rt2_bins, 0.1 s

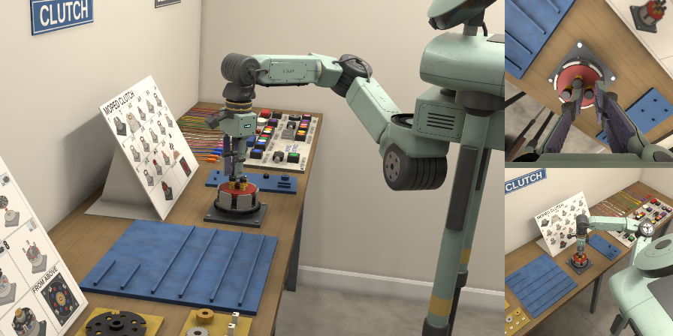R 633 88 931, 0 0 -100, 87 -50 0, 20. Base. Camera -13 1371 1426, 40 -86 -32, -89 -44 6

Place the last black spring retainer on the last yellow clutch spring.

0 128 128 131 128 128 128 192 128 128 128
